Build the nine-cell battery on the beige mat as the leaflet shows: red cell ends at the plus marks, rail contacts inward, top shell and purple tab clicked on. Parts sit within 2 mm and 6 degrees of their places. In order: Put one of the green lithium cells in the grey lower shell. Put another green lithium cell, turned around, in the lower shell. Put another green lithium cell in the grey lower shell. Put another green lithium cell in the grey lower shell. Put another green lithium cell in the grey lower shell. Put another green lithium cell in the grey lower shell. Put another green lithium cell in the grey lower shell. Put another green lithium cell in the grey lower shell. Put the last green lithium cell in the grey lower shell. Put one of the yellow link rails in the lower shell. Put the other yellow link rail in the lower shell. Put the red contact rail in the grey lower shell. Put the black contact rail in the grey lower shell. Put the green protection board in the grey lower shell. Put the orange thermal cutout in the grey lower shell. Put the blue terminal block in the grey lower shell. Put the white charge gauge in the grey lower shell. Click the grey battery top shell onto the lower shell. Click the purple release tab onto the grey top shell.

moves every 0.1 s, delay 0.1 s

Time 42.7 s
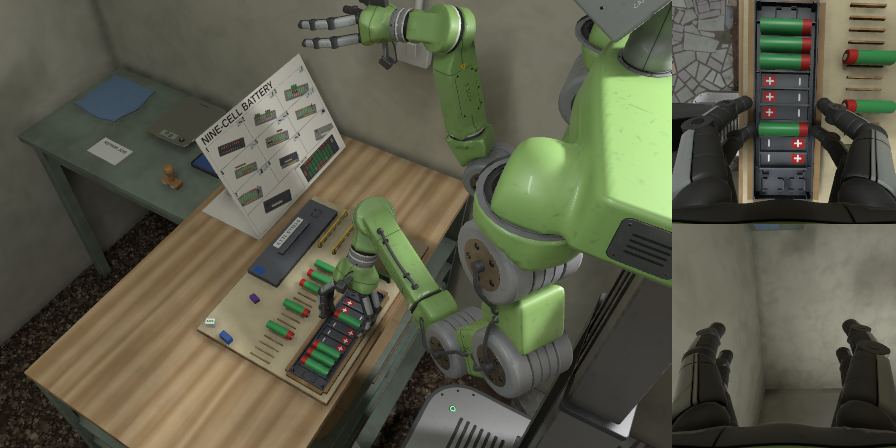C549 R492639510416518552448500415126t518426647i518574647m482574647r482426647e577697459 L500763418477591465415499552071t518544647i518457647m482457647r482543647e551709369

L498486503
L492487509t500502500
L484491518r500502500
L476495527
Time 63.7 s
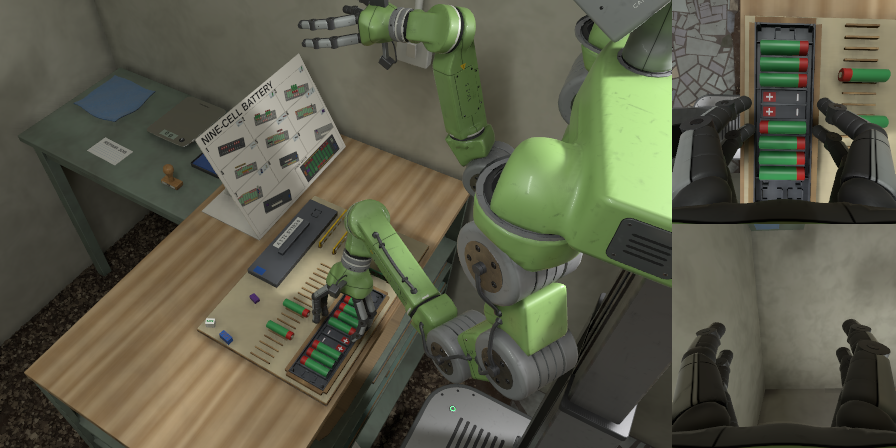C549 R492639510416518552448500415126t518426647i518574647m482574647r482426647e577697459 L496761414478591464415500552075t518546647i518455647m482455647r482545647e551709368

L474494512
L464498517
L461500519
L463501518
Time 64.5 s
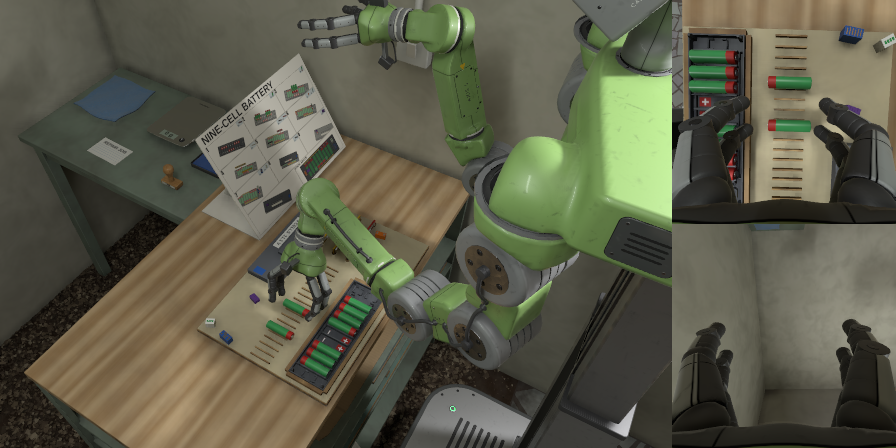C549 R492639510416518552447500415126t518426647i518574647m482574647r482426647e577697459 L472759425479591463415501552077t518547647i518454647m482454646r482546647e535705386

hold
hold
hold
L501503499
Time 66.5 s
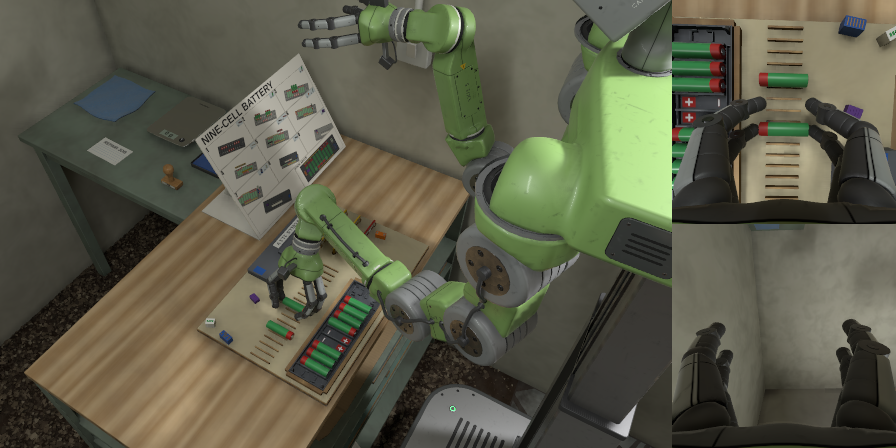C549 R492639510416518552448500415126t518426647i518574647m482574647r482426647e577697459 L471762426478591464415500552046t518532646i518471646m482461647r482539647e536706385

L517485487501500501500
L526491480501500502500m500504500r500496500
L535496473501500503500
L539499471501500503500
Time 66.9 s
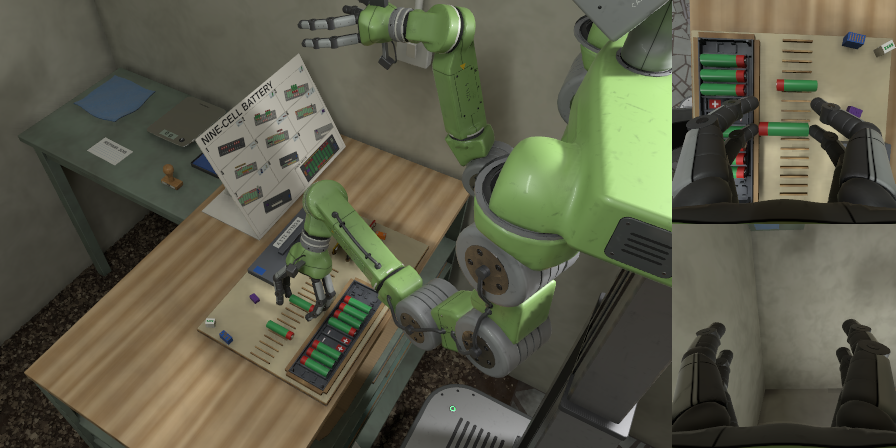C549 R492639510416518552448500415126t518426647i518574647m482574647r482426647e577697459 L479756420476591466415497553058t518537647i518464646m482461647r482539647e544707376

L537503472501500503500m500505499r500495499
L531505476501499502500
L521511484r500494499
L512516491500500500500m500506499
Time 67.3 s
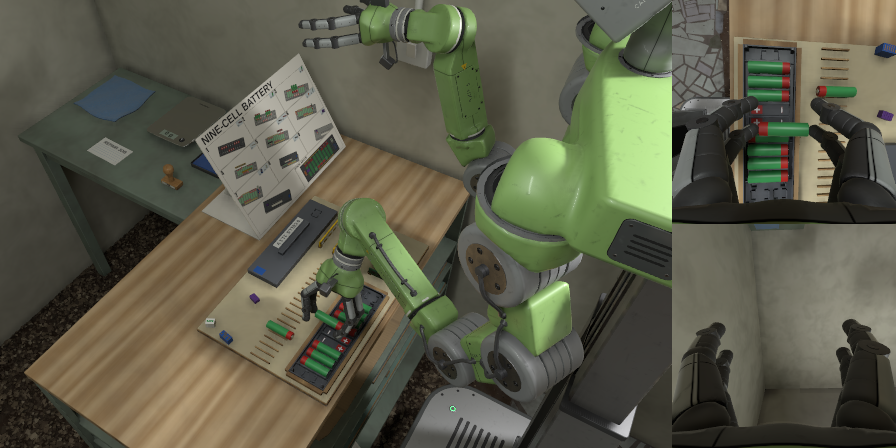C549 R492639509416518552448500415126t518426647i518574647m482574647r482426647e577697459 L493757409472591468415492552058t518537647i518463646m482461647r482539647e554710363

L506516496
L503512498r500494499
Lm500507499r500493499
hold
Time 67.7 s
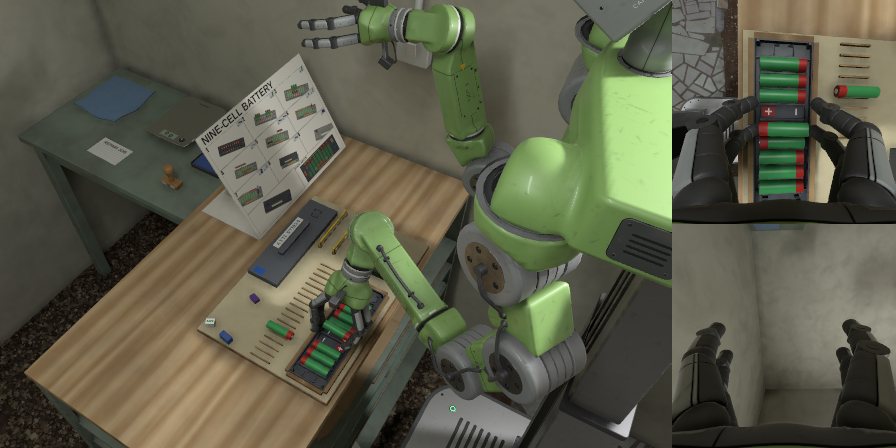C549 R492639510416518552448500415126t518426647i518574647m482574647r482426647e577697459 L494762408472590468415492552058t518537647i518463646m482461646r482539646e555711361

hold
hold
Lm500508499r500492499
L500502500
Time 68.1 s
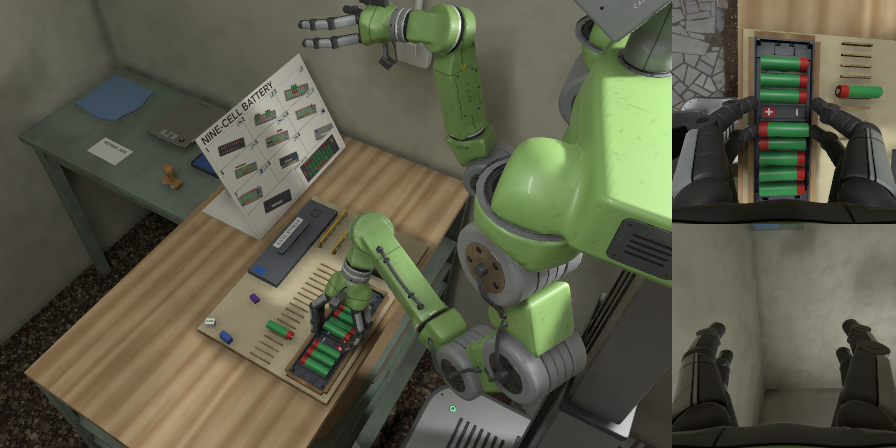C549 R492639509416518552448500415126t518426647i518574647m482574647r482426647e577697459 L495762408472591468415492552058t518537647i518463646m482461646r482539646e555711361

L500503500
L500504500499500500500m500509500r500491500
L501504499
L502503499
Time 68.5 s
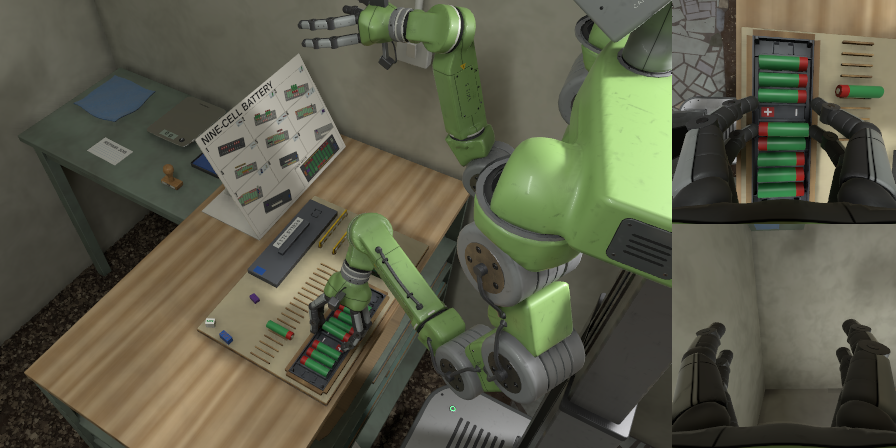C549 R492639510416518552448500415126t518426647i518574647m482574647r482426647e577697459 L494763408472590467415493552058t518537647i518463646m482461647r482538647e554712362

L503501498m500510499
L503501498500500499500r500490499
L502502499499500497500r500490498
L500502500498500496500t500506500i500494500m500504499r500496499
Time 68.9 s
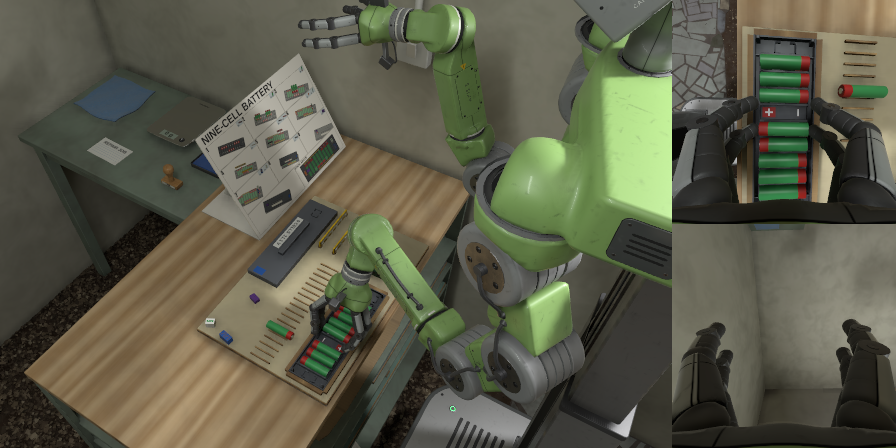C549 R492639509416518552448500415126t518426647i518574647m482574647r482426647e577697459 L495764408473590467415494552058t518537647i518463646m482462647r482539647e554712362

L499502500497500495500t500507499i500493500m500501499r500498499
Lm500500499r500499499
L501501500499500498500m500499499r500499499
Lt500501500i500498500m500499500r500500499
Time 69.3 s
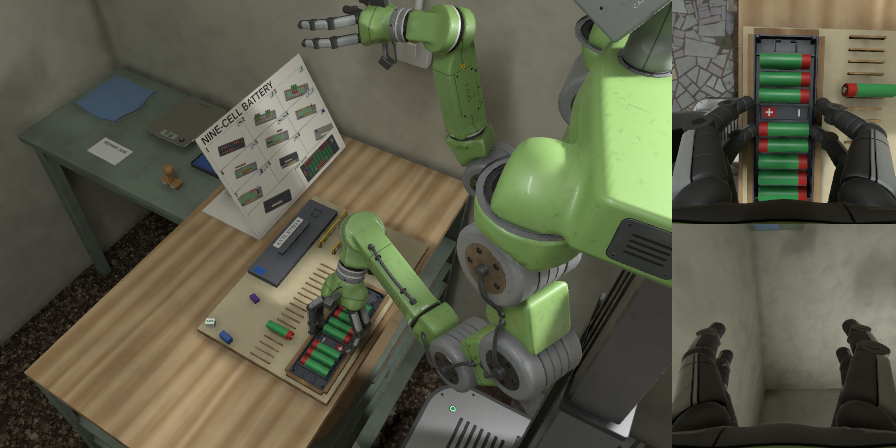C549 R492639510416518552448500415126t518426647i518574647m482574647r482426647e577697459 L494765408478591464415500553070t518544646i518457646m482461646r482539646e552711365

L501500499m500499500r500501500
Lm500498500r500502500
Lm500497500r500503500
Lr500503500
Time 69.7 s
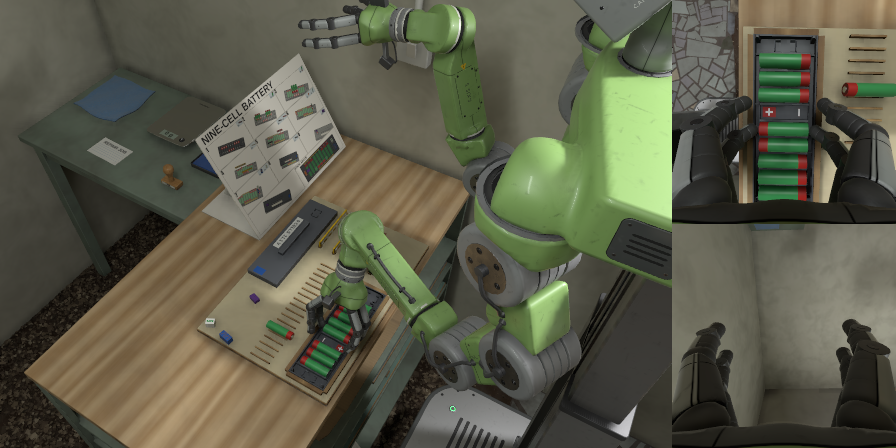C549 R492639509416518552448500415126t518426647i518574647m482574647r482426647e577697459 L494765408479591464415501553072t518544646i518456646m482459646r482541646e552711365

hold
L501497499
L501492499t500501500i500499500m500498500r500502500
L499488499t500502500i500497500m500497500r500504500
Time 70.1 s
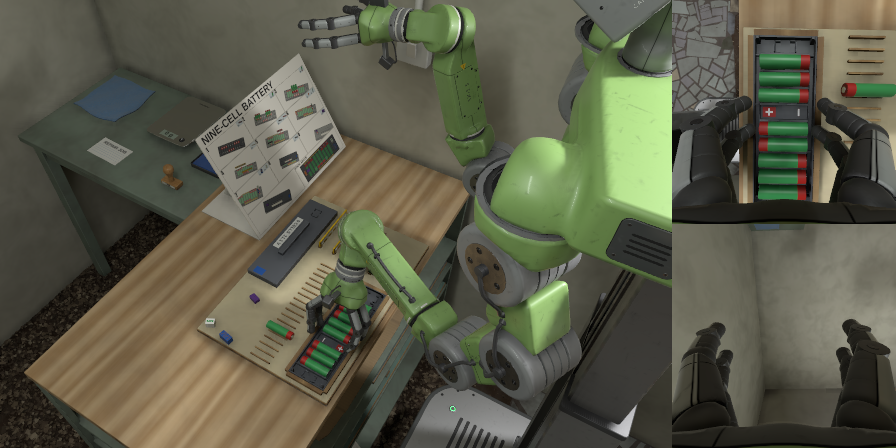C549 R492639510416518552448500415126t518426647i518574647m482574647r482426647e577697459 L494763408479591464415501553073t518545646i518456646m482457646r482543646e552710365

L494485500
L483488501i500498500
L471492502500499501500
L459497503
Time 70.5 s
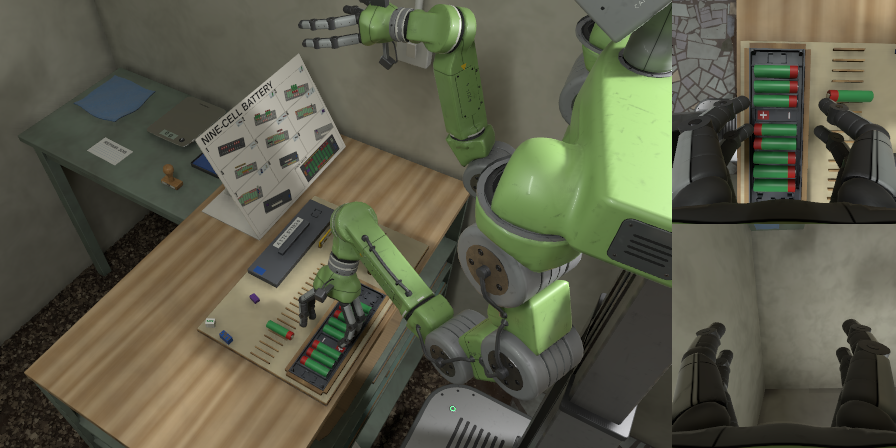C549 R492639509416518552448500415126t518426647i518574647m482574647r482426647e577697459 L487758409479591464415501552077t518546646i518454646m482454646r482546646e549708369

L452499504
L453502504
L459504503
L472504502
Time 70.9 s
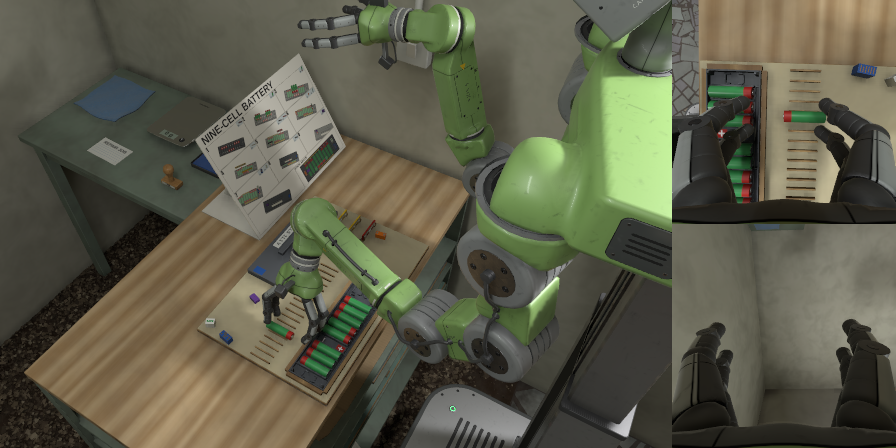C549 R492639510416518552448500415126t518426647i518574647m482574647r482426647e577697459 L467759411479591463414501551077t518546646i518454646m482454646r482547646e538707378

L485502501
L495501499
hold
hold
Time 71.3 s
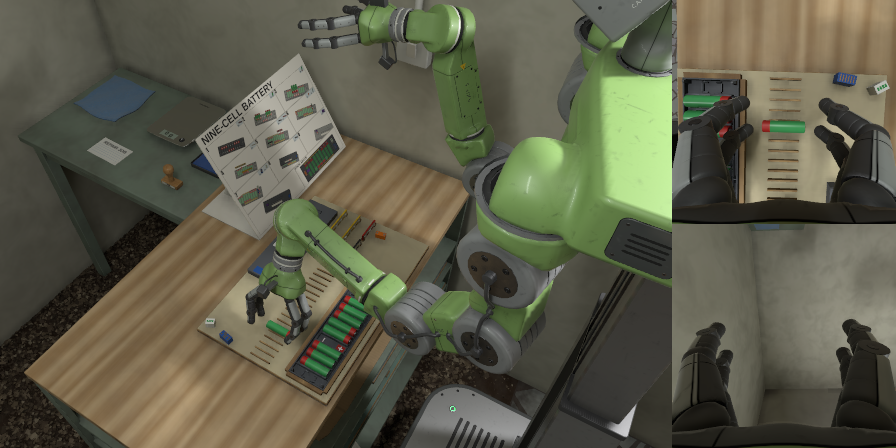C549 R492639509416518552448500415126t518426647i518574647m482574647r482426647e577697459 L463760411478591464414500552077t518546646i518454646m482454646r482547646e535707379

hold
hold
hold
L502503499
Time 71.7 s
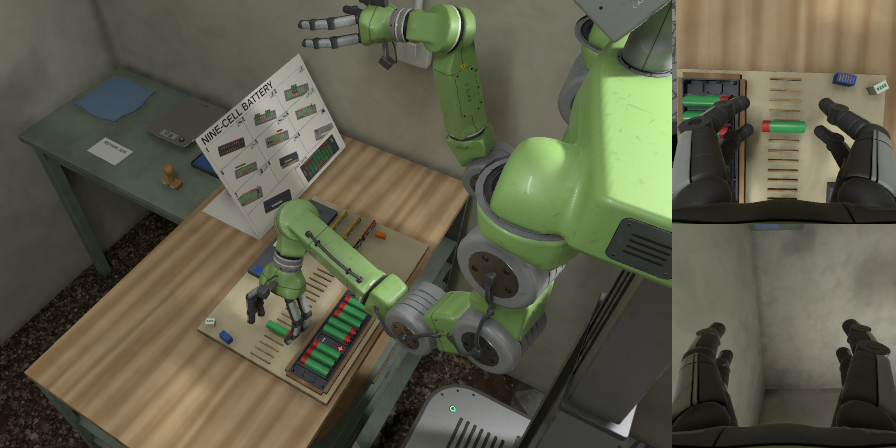C549 R492639510416518552448500415126t518426647i518574647m482574647r482426647e577697459 L463760411478591464414500552077t518546646i518454646m482454646r482547646e535707379

L502506499
L502509500
L502510499500501501500
L502510499
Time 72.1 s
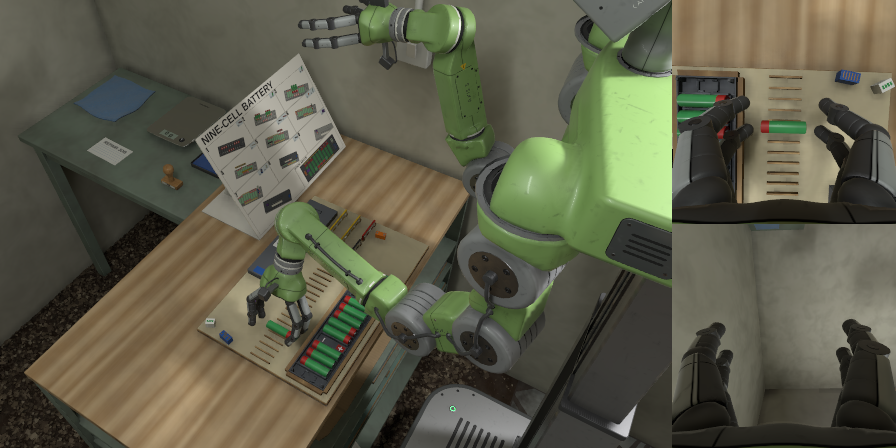C549 R492639509416518552448500415126t518426647i518574647m482574647r482426647e577697459 L463763412478590464415500552077t518546646i518454646m482454646r482547646e535708379

L501508499t500497500i500503500m500503500r500496500
L501505499t500495500i500505500m500506500r500494500
L501503499t500495500i500505500
Lt500495500i500505500m500505500r500495500
